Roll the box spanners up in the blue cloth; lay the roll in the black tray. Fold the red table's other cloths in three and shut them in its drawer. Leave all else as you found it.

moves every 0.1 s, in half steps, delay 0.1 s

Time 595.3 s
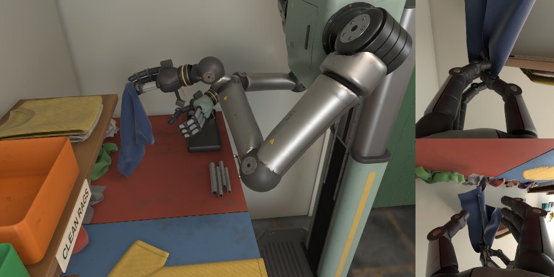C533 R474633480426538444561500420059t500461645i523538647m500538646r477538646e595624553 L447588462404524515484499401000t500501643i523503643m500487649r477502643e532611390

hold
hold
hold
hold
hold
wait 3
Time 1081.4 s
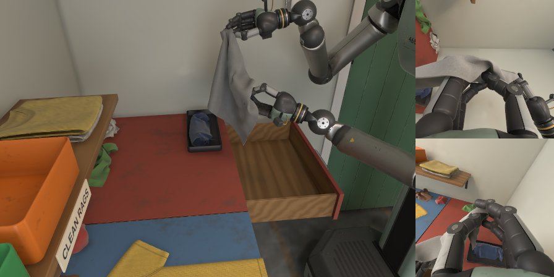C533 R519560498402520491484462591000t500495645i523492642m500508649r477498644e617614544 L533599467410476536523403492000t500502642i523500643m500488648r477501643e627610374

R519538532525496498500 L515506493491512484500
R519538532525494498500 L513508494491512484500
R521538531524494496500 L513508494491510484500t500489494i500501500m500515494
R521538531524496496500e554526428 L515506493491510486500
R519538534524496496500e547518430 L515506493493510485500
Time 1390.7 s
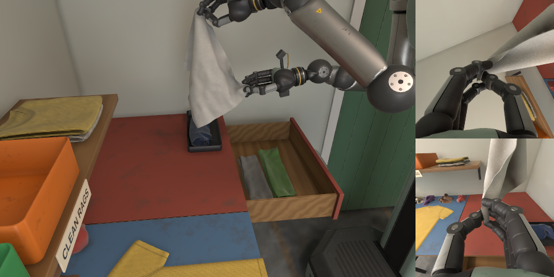C533 R533598477402518487487500599000t500496644i523503646m500511649r477502646e672612511 L500543485414528543503587451000t500498641i523505642m500485650r477504643e598564397

hold
hold
hold
hold
hold
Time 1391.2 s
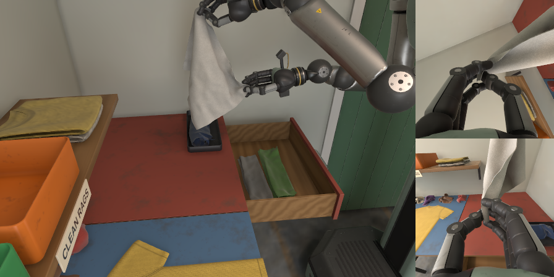C533 R533598477402518487487500599000t500496644i523503646m500511649r477502646e672612511 L500543485414528543503587451000t500498641i523505642m500485650r477504643e598564397

hold
hold
hold
hold
Rt500503499i500499500m500490496r500499500
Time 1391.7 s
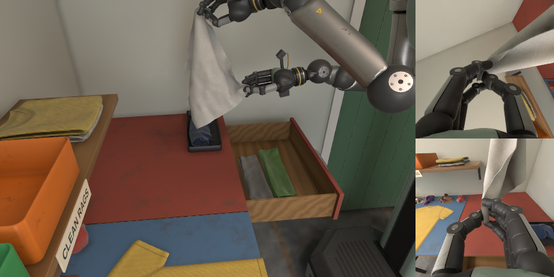C533 R533598477402518487487500599000t500496644i523503646m500511649r477502646e672612511 L500543485414528543503587451000t500498641i523505642m500485650r477504643e598564397

Rt500509496i500496499m500487495r500496499
Rt500515492i500493497m500484493r500493497
Rt500516491i500493497m500483493r500493497
Rt500516491m500482492r500495497
hold
Ri500498499
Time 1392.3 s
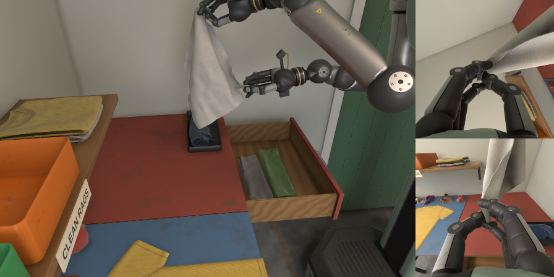C533 R533598477402518487487500599000t500498643i523496643m500512649r477495643e672612511 L500543485414528543503587451000t500498641i523505642m500485650r477504643e598564397

hold
hold
hold
hold
hold
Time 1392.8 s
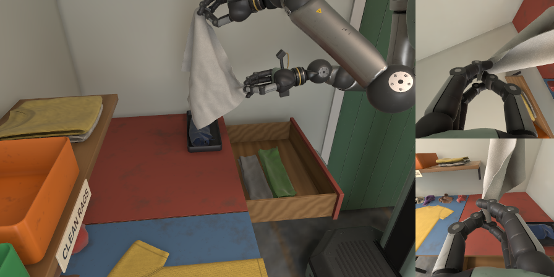C533 R533598477402518487487500599000t500498643i523494642m500512649r477494642e672612511 L500543485414528543503587451000t500498641i523505642m500485650r477504643e598564397

hold
hold
hold
hold
hold
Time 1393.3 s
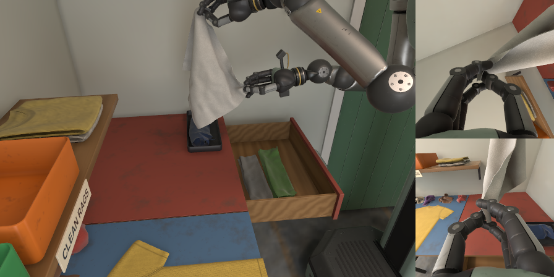C533 R533598477402518487487500599000t500498643i523494642m500512649r477494642e672612511 L500543485414528543503587451000t500498641i523505642m500485650r477504643e598564397

hold
hold
hold
hold
hold
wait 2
